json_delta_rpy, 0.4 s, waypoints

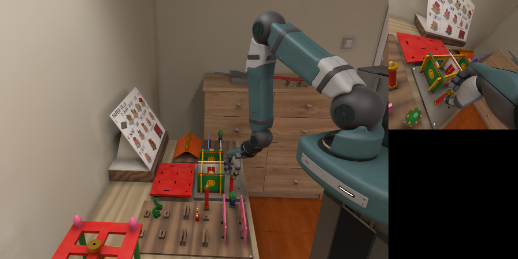R 187 -382 105, 11 1 -99, 13 -99 0, 21, tips 15 29 124, 21 65 126, 4 65 125. Base. Camera 642 480 745, -30 -86 -42, -94 33 -1

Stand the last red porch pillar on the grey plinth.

{"arm": {"position": {"x": 1.3, "y": 0.5, "z": 23.5}, "rotation": {"roll": 0.0, "pitch": 0.0, "yaw": 0.5}, "grip": 0.36, "thumb": {"thumb_x": 0.0, "thumb_y": -7.0, "thumb_z": 0.0}, "index": {"index_x": 0.0, "index_y": 6.0, "index_z": 0.0}, "middle": {"middle_x": 0.0, "middle_y": 7.0, "middle_z": 0.0}}}
